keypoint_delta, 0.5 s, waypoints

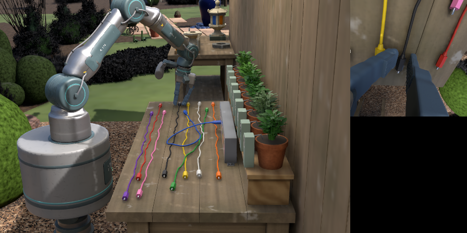R -7 591 1998, -22 98 2, -97 -22 7, 22. Base. Camera 610, -1 31 95, 100 3 0

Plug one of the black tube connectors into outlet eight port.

R500508500479495503520505499 B500500500
